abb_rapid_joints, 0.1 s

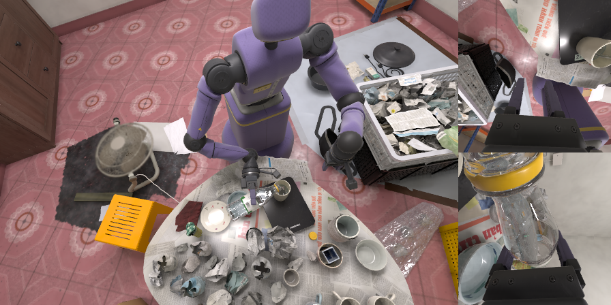R joints 47 45 -82 103 131 83 -158, 448 -194 145, 94 -31 -18, 18 -2 98, 60. L joints 66 23 -41 97 47 -114 26, 447 102 204, 0 0 -100, -34 -94 0, 34. Torso joints 5. Camera 649 -246 944, -48 4 -88, 33 93 -13
T_ROB_R: MoveAbsJ [46.9,44.8,-82.1,103.3,130.6,82.8,-158.2], vmax, fine, tool0;
T_ROB_R: g_MoveTo 60.2;
T_ROB_L: MoveAbsJ [66.4,22.8,-41.5,97.2,47.2,-114.4,26.1], vmax, fine, tool0;
T_ROB_L: g_MoveTo 33.7;
Set_torso [5.3];

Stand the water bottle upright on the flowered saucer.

T_ROB_R: MoveAbsJ [45.8,45.7,-80.6,103.4,132.4,79.1,-151.7], vmax, fine, tool0;
T_ROB_R: g_MoveTo 50.2;
